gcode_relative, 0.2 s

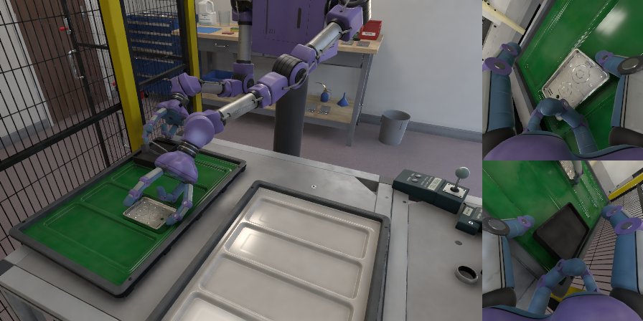R 699 -150 894, 78 31 -55, 37 -93 0, 118, tips 0 -82 179, 105 0 179, 0 55 179, 26 0 113. L 946 117 874, 77 5 -64, 6 -100 -1, 133, tips 0 93 179, 110 0 179, 1 -60 179, 26 0 113. Camera 1326 718 1464, -67 -52 -53, -61 79 0

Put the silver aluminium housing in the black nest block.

T1 G91 G1 X0.0 Y0.0 Z0.0 A0.0 B0.0 C0.0 S117.9
T2 G91 G1 X-0.2 Y-0.2 Z-1.8 A0.0 B0.0 C0.0 S132.4
T2 M100 (middle) -2.6 1.0 -1.2
